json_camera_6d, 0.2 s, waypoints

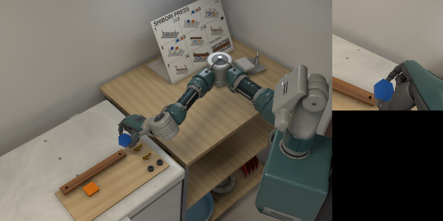R -146 101 1402, -36 63 69, -59 -73 35, 28, tips 15 17 124, 16 74 125, 6 45 63, -10 43 56, -22 42 51. Base. Camera 1179, 0 -71 -70
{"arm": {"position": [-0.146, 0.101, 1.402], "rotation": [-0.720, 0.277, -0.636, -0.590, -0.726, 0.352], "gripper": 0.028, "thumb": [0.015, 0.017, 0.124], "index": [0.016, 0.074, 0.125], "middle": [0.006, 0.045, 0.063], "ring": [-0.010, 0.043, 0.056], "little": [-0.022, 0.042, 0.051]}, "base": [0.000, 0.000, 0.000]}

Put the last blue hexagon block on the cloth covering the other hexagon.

{"arm": {"position": [-0.064, 0.027, 1.460], "rotation": [-0.832, 0.112, -0.543, -0.358, -0.857, 0.371], "gripper": 0.012, "thumb": [0.016, 0.034, 0.121], "index": [0.017, 0.057, 0.121], "middle": [0.006, 0.044, 0.063], "ring": [-0.010, 0.043, 0.056], "little": [-0.021, 0.041, 0.052]}, "base": [0.000, 0.000, -0.001]}
